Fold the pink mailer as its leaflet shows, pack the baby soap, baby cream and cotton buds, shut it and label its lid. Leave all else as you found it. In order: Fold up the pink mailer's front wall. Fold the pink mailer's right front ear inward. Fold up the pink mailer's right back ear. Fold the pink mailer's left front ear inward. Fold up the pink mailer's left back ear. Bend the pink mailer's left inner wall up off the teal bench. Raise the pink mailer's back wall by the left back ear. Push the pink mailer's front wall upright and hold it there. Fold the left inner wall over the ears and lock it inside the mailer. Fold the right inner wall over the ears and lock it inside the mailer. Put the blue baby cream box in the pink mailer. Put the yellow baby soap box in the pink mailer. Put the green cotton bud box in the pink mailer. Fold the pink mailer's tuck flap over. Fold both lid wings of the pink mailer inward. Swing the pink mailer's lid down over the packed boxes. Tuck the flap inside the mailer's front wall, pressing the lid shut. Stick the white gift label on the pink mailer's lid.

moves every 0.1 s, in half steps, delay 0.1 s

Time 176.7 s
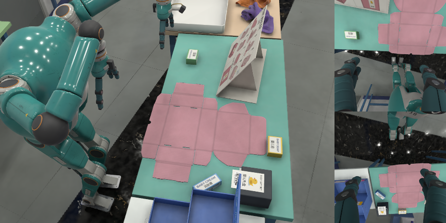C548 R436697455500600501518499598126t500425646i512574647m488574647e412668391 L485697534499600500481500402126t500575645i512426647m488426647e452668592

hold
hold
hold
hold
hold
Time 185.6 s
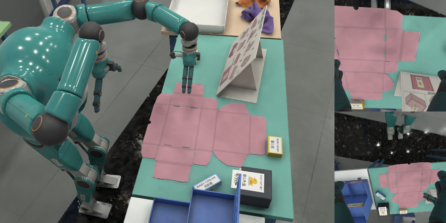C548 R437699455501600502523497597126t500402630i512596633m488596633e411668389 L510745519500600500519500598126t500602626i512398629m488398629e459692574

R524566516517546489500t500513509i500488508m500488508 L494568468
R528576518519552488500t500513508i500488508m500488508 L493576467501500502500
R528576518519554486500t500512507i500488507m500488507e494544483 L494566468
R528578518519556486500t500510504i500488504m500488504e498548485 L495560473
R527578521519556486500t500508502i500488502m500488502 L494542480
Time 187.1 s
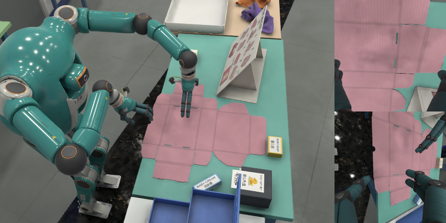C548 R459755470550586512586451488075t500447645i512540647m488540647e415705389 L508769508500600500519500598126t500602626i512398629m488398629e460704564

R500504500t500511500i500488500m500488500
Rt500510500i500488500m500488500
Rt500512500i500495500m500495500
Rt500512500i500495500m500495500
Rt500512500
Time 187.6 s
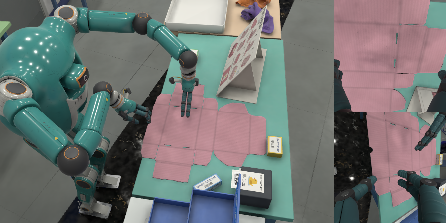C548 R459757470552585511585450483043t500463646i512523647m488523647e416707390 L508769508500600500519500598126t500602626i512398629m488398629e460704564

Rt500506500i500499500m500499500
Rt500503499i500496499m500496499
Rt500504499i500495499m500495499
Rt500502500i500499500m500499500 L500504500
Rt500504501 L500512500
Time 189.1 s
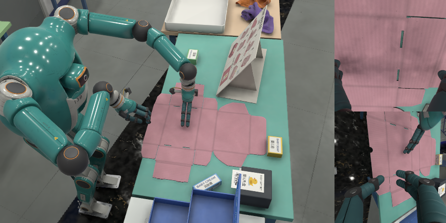C548 R459757470552585511585450484025t500478645i512520646m488520646e415707390 L507785508500600500519500598126t500602626i512398629m488398629e458712561

L500500500
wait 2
L500502500
L500506500
L500508500
L500508500
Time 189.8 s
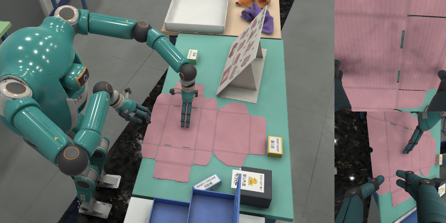C548 R459757470552585511585450484025t500478645i512520646m488520646e416707390 L507786508500600500519500598126t500602626i512398629m488398629e458712561

L500508500
L500508500
L500500500
hold
hold
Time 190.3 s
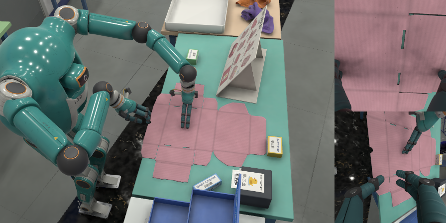C548 R459757470552585511585450484025t500478645i512520646m488520646e415707390 L507787508500600500519500598126t500602626i512398628m488398628e458713561

hold
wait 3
L500504500500500500500
L500510500
L500516500
L500518500
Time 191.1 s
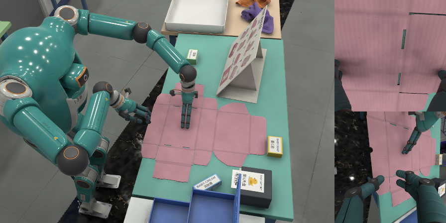C548 R459757470552585511585450484025t500478645i512520646m488520646e416707390 L507788508500600499519501598126t500602625i512397628m488397628e458713561

L495516496
L492516491
L485516483
L478514476
L476514473
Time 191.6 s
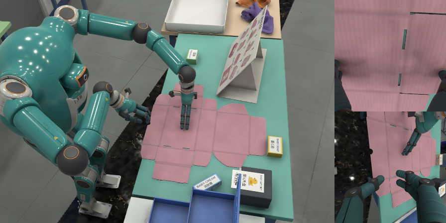C548 R459757470552585511585450484025t500478645i512520646m488520646e415707390 L506788506500600499519501598126t500602625i512397628m488397628e458714560

L475512471
L476512473
L478512476
L481512481
L486512485
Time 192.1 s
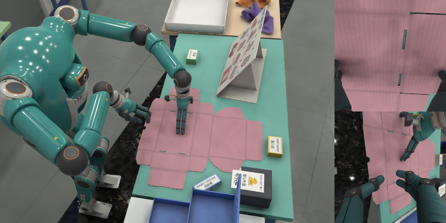C548 R459757470552585511585450484025t500478645i512520646m488520646e416707390 L501788499500600499518501598126t500602625i512397628m488397628e458715558

Li500501501m500501501
hold
hold
L493514497t500499501
L493522497507502500500
L495530496509502499500
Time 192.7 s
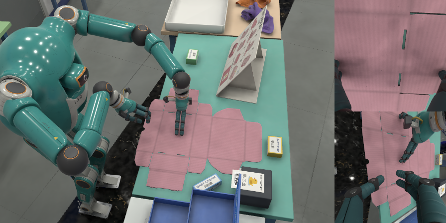C548 R459757470552585511585450484025t500478645i512520646m488520646e416707390 L500788498500600499518501598126t500602625i512397628m488397628e458715557

L493536497512502500500
L494538499i500503502m500503502
Li500504503m500504503
Lt500498501
Li500504503
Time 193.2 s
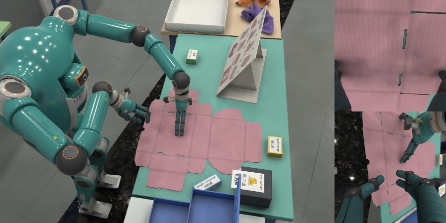C548 R459757471552585511585450484025t500478645i512520646m488520646e415707390 L501788498500600499519501598126t500603625i512397628m488397628e457715556

L493538500514502500500
Lm500504503
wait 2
R499508498 Li500505503
R492518498 Lt500498501
R485534498 Li500505503
R477548498 Lt500498502m500504503
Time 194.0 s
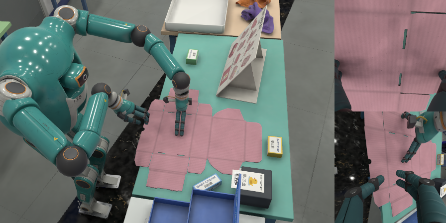C548 R457760471552585511585450484025t500478645i512521646m488521646e415708390 L501788498500600499519501598126t500602625i512397628m488397628e457715556

R471554499500498500500 Li500504503
R471550499 Lm500504503
R481538500 Lt500497502m500504503
R490526499
hold
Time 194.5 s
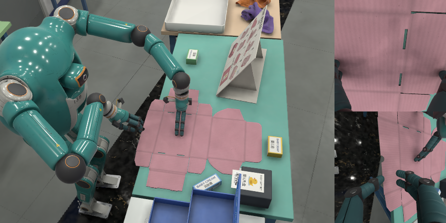C548 R449772471552584511585449485025t500478645i512521646m488521646e411718389 L501788498500600499519501598126t500603625i512397628m488397628e457715556

R501504497 Lt500497502
Li500505503
Lt500496502
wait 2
R508502497 Lt500497502
R510502496
hold
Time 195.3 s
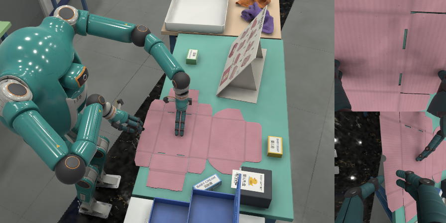C548 R449773471552584511585449485025t500478645i512521646m488521646e411719389 L501788498500600499519501598126t500602625i512398628m488398628e457715556

Li500504503
L494540501m500504503
hold
R503504498
R505512497
R506520499e498504501
R506532499e497510502 Lt500497503
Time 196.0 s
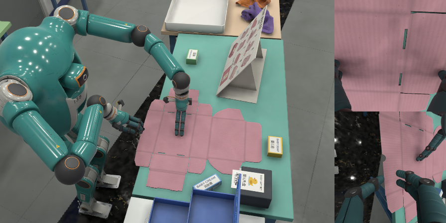C548 R449774470552585511585450485025t500478645i512521646m488521646e410719389 L501788498501600499519501598126t500602625i512397628m488398628e457715556

R510542496e494518501
R514546496 Li500505504
R518540496
R523524495
R526510496
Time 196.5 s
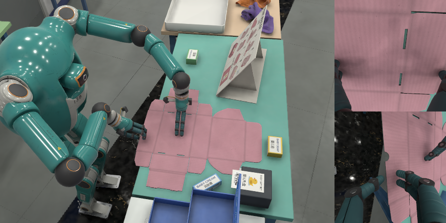C548 R452784470552584511585449485025t500478645i512521646m488521646e409724389 L501788498501600499519501598126t500603625i512397628m488398628e457715556

R526492496
R523476495501500502500t500501500
R525464494502500503500
R530458491502500511500t500507499 Lt500496503
R541456486504500521500t500510498e520442497
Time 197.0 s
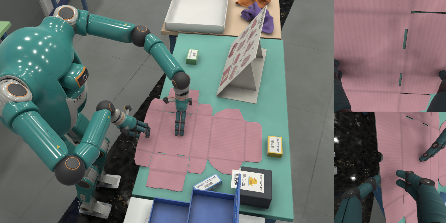C548 R456779469549586512587453485033t500470647i512521646m488521646e410720389 L501788498501600499519501598126t500603625i512397628m488398628e457715556

R550456483505500530500t500513497 L492540503514502500500
R558462476506502536500t500515497 L490542504t500496503
R562472471508502535500t500515496
R559482470506500525500t500512496 L490542504
R559490466504500514500t500510497
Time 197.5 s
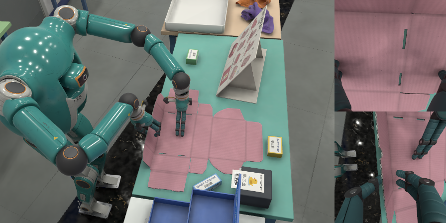C548 R468770464523596517596480482025t500478646i512521646m488521646e415707390 L501788497501600499517501598126t500602625i512397628m488397628e457715556

R558500464 Li500506505m500505504
R557510467499500498500
R554520473499500494500t500505498
R547526478499500494500t500504499 Li500507505
R539526483499500494500t500503499
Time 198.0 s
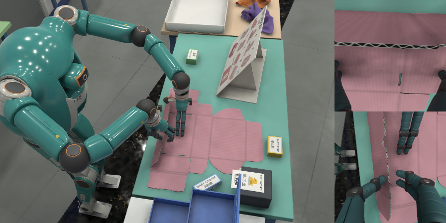C548 R481772457521596518597482482021t500483644i512521646m488521646e417707392 L501788497501600499517501598126t500602625i512397628m488397628e457715556

R528522488t500502499
R518516491498500497500t500501500 Li500507505m500506504
hold
R506512494t500503500
R497506495498502501500e499492494 Lt500496504
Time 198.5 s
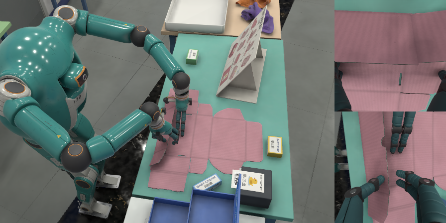C548 R485774456523596517596480483024t500479645i512521646m488521646e418709393 L501788497501600499517501598126t500602625i512398628m488398629e457715555

R485496498500502504500
R472488501500500507500
R461482505502498511500t500500501 Lm500504503
R454482505503500512500t500498501
R455482507501500513500t500498501
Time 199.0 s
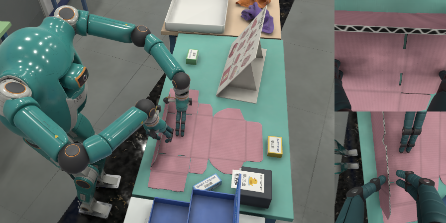C548 R477770456517597518597486482021t500482645i512521646m488521646e417706391 L501788497501600498518501598126t500603625i512398629m488398629e458715556

R461476505500498512500t500498500 Lt500494504
R470466505501496509500t500498500
R477464500499488506500t500495500i500503501m500503501 Lm500503503
R480468491493470500500 Lt500495504
R482478486488450496500i500503500m500503500 Li500506504
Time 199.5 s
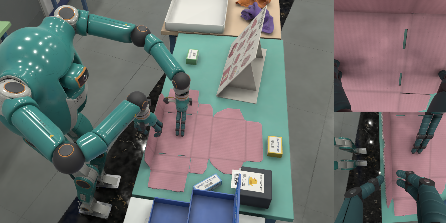C548 R466761458509598518599493490028t500477646i512522647m488522647e415702388 L501788497501600499517501598126t500602625i512397628m488397628e458715556

R478492480484432493500e494478494 Li500506505m500505504
R475504475480418491500e492480491
R476508473478410490500e491486489
R473514472478408490500e488490489
R473512472478408490500 Li500507505m500506504
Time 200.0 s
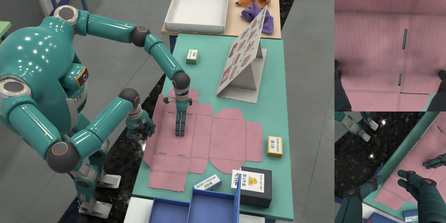C548 R459760451508599506580489559032t500475646i512524646m488524646e413697386 L501788497501600499518501598126t500602625i512397628m488397628e457715556

R474512474479410492500 Lt500495504i500508505
R478512476481420493500 Li500508505
R482510478484434493500 Li500507505m500505504
R488506484488454496500 Lm500504503
R495504492493472497500
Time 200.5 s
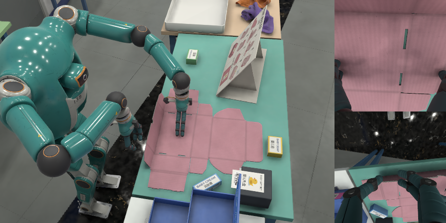C548 R452762445516599497518500598032t500475646i512524646m488524646e408694381 L501788497501600498518501598126t500602625i512398629m488398629e457715556

R501504497497488499500 Li500506505
R503504498
Li500506505
hold
Lt500495505
hold
R502504499 Li500507506
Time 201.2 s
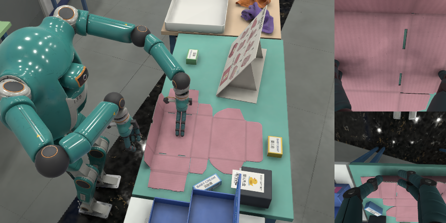C548 R451762444517599496510502599032t500475646i512524646m488524646e407694380 L501788497501600499518501598126t500602625i512397628m488397628e457715556

hold
Li500508506
Lt500494504
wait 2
R504506500
R506514499
R509526499499498498500
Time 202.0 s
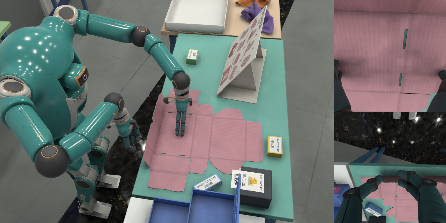C548 R451763444517599496510502599032t500475646i512524646m488524646e407694380 L501788497501600499518501598126t500602625i512397628m488398628e457715556

R513536499 Li500508506
R515546498499500498500
R517554497500498496500t500499500i500501500m500501500e506524506
R517550497497492495500
R518540496494484494500t500498500i500501500m500501500
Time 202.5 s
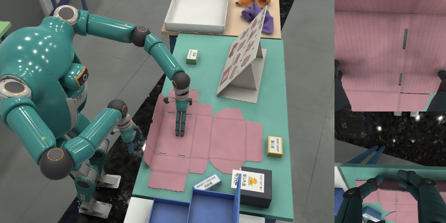C548 R454773444519598496509503600032t500475646i512524646m488524646e408699382 L501788497501600499518501598126t500602625i512397628m488398628e457715556

R521526496490470492500t500497500i500503500m500503500 Lm500505504
R520516497486458490500t500499500i500502500m500502500
R522504498485450488500t500495500i500506500m500506500
R522498498483446487500t500499500i500501500m500501500
R523496500482442490500t500491500i500508500m500508500
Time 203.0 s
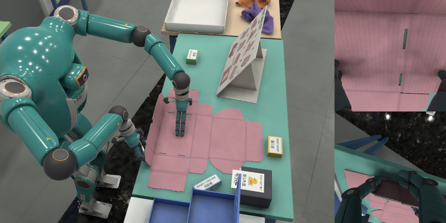C548 R459779443529595493478513597039t500472646i512528647m488528647e409701383 L501788497501600499518501598126t500602625i512397628m488397628e457715556

R525496503483440492500t500496500i500501500m500501500
R529494508482442494500t500489499i500508500m500508500e509476506 Li500509506
R528494511483442499500t500495499i500502500m500502500
R528492518483444503500t500492499i500505500m500505500
R523494526485450507500t500498500i500499500m500499500 Lt500495505
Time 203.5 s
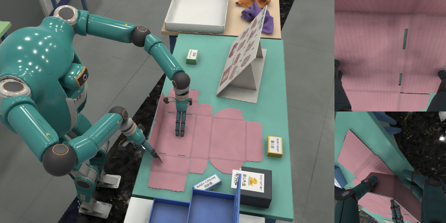C548 R465777445539592497432531567055t500462645i512534647m488534647e411696384 L501788497501600499518501598126t500602625i512398628m488398628e457715556

R522494531491458508500t500502500i500498500m500498500
R521498529496468512500t500510499i500493499m500493499 Li500508506
R516500525497478514500t500514498i500491498m500491498
R512502523500486514500t500516498i500488498m500488498 Lt500494505
R509502518500490514500t500511499
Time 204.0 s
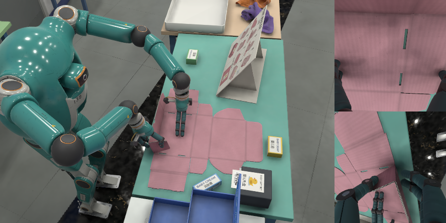C548 R470775452531595502411528536044t500468644i512529646m488529646e417693390 L501788497501600499518501598126t500603625i512398629m488398629e457715556

R510502515501490513500t500508499i500493499m500491499
R508502514501490513500m500492498 Lt500494505
R506502513501490513500t500510497i500490498m500486497
R505502511501488513500 Lt500493505
R505502508500488512500t500509498i500491499m500488498
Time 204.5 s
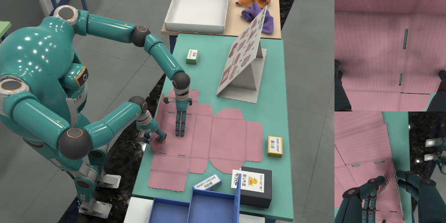C548 R470775457518598505405516527022t500480643i512518644m488521645e421693395 L501788497501600499518501598126t500603625i512398629m488398629e457715556

R504502507501492509500t500507499i500493499m500490498
R503502508501494506500t500506499i500493499m500492498 Li500508506
R500502507500496504500t500506499i500493498m500492498
R499502506500500504500i500493499m500493499
R500502507t500506499m500493499
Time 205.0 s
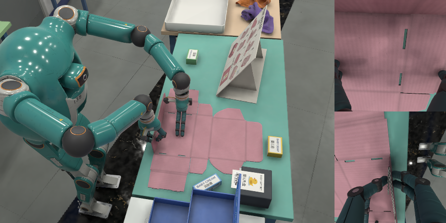C548 R470776459510599506402509520005t500488642i512510643m488511644e423693397 L501788497501600499518501598126t500602625i512398628m488398628e457715556

R500504507501500502500t500507498i500493498m500492498
R500504507t500508497i500492497m500492497
R501504509501498502500t500509497m500491497
hold
R503504508i500492497
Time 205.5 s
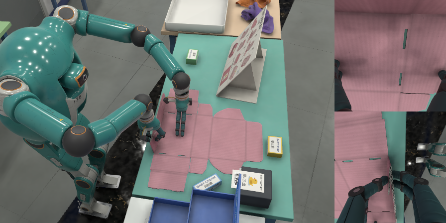C548 R469775459508599506402507519004t500489642i512509644m488510645e423693397 L501788497501600499518501598126t500602625i512398628m488398628e457715556

R503504508502498499500i500491497
hold
hold
R506504506
R507504503501502497500t500506498i500493497m500493498
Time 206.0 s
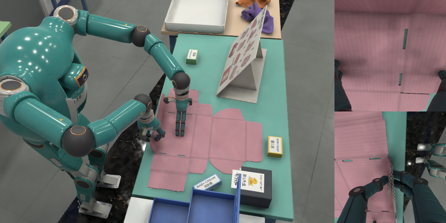C548 R469775459508599506402507519004t500489643i512509645m488510645e423693397 L501788497501600499518501598126t500602625i512398628m488398628e457715556

R508504497500506493500t500502499i500498499m500498499
R508504490500510488500t500499500i500501500m500501500
R508502479501516483500t500498500i500502500m500502500e485490479
R503498470501520478500t500500499i500500499m500499500
R497486469501520478500t500499500i500501500m500500499
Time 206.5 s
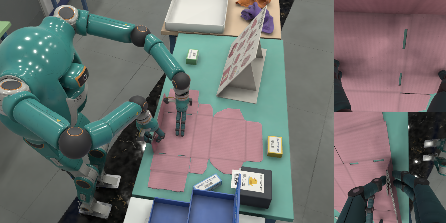C548 R470775456520598505405518527009t500486643i512512646m488514646e421692394 L501788497501600499518501598126t500602625i512397628m488397628e457715556

R494474471500516481500t500494500i500508500m500505499
R492460476500512488500t500481501i500520501m500516499
R494450480501510497500t500488502i500508501m500508500
R508454479508516502500i500505501m500507500
R525462472515528505500t500502501m500499500
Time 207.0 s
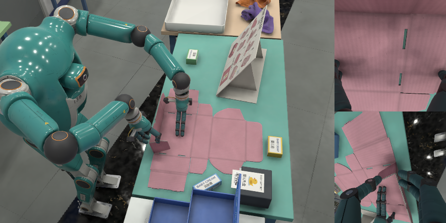C548 R468764450532595503413528540036t500472645i512524646m488526646e414687387 L501788497501600499518501598126t500602625i512397628m488397628e457715556

R549476465524546508500 Li500509507m500506505
R570484461532560510500
R581494456538570512500
R585500454541574512500e507518503 Lt500494505
R585512454539570513500e513524509
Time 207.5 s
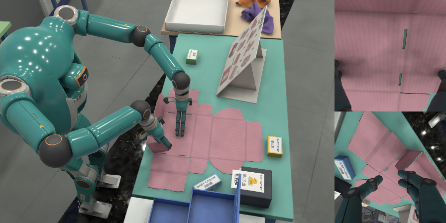C548 R484759440528595514445504583033t500475645i512524647m488525646e411687384 L501788497501600499518501598126t500602625i512397628m488397628e457715556

R583522455539564513500e516536514
R575540458536556513500e518546517
R567552460532548510500
R552562470524536508500 Li500510507
R538560478517524504500 Lm500507506
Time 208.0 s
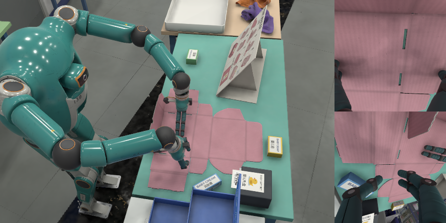C548 R503767429529591531497469595033t500475645i512524647m488525646e416697389 L501788497501600499518501598126t500602625i512397628m488397628e457715556

R523554488508512502500 Li500510508
R510546494503504501500
R505534497500502500500
R503522498 Lm500508506
Li500511508
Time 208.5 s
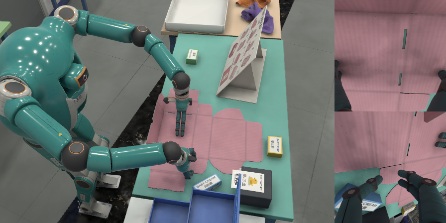C548 R507779427530589533506464593033t500475645i512524647m488525646e418707393 L501788497501600499518501598126t500602625i512397628m488397628e457715556

hold
R503504498 Li500511508
Lt500494506
hold
R502508499
R502512499
R504514500
